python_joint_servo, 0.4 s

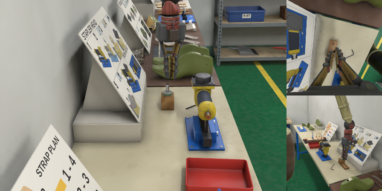R joints 10 34 37 84 1 25 -118, 594 -101 906, 1 1 -100, -96 -29 -1, 7. Torso joints 395. Base. Camera 583 1171 1355, 8 -92 -39, -100 -7 -3
arm.servo_j([0.181, 0.599, 0.642, 1.461, 0.017, 0.429, -2.061])
arm.gripper.move(0.007)
torso.move(0.395)
base.move(0.000, 0.000, 0.000)

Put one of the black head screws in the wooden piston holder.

arm.servo_j([0.195, 0.703, 0.657, 1.388, 0.008, 0.373, -2.066])
arm.gripper.move(0.000)
